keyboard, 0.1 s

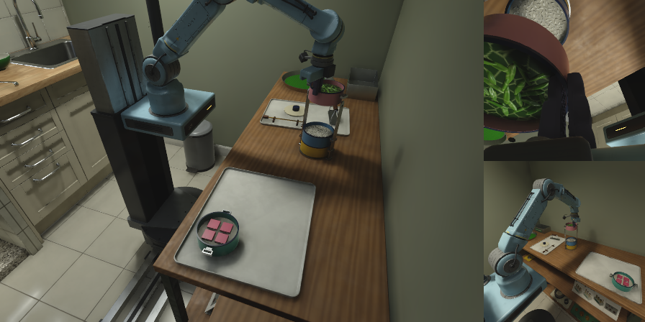R 250 385 881, 1 100 2, -77 2 -64, 3. Camera 659, 0 61 79, 100 0 0

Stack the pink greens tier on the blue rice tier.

> f3 x3
